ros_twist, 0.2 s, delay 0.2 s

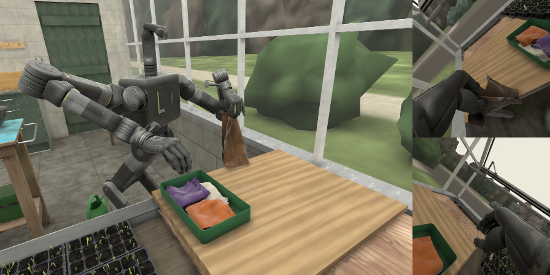R 416 -424 1021, 57 -3 -82, 82 -4 57, 19, tips 15 30 124, 21 64 126, 4 63 125, -12 64 122, -28 66 110. L 374 142 1023, 3 -1 -100, -86 51 -4, 0, tips 16 -34 125, 22 -47 125, 4 -46 125, -12 -47 122, -28 -91 109. Base. Camera 779 -998 1379, -41 84 -36, 90 42 -4

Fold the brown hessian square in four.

right_twist: {linear: {x: 0.002, y: 0.000, z: -0.001}, angular: {x: 0.00, y: 0.00, z: 0.00}}
right_gripper: {position: 0.019}
right_thumb: {thumb_x: 0.000, thumb_y: 0.000, thumb_z: 0.000}
right_index: {index_x: 0.000, index_y: 0.000, index_z: 0.000}
right_middle: {middle_x: 0.000, middle_y: 0.000, middle_z: 0.000}
right_ring: {ring_x: 0.000, ring_y: 0.000, ring_z: 0.000}
right_little: {little_x: 0.000, little_y: 0.000, little_z: 0.000}
left_twist: {linear: {x: -0.009, y: 0.010, z: 0.038}, angular: {x: 0.05, y: 0.11, z: 0.00}}
left_gripper: {position: 0.000}
left_thumb: {thumb_x: 0.000, thumb_y: 0.000, thumb_z: 0.000}
left_index: {index_x: 0.000, index_y: 0.000, index_z: 0.000}
left_middle: {middle_x: 0.000, middle_y: 0.000, middle_z: 0.000}
left_ring: {ring_x: 0.000, ring_y: 0.000, ring_z: 0.000}
left_little: {little_x: 0.000, little_y: 0.000, little_z: 0.000}
cmd_vel: {linear: {x: 0.000, y: 0.000}, angular: {z: 0.00}}
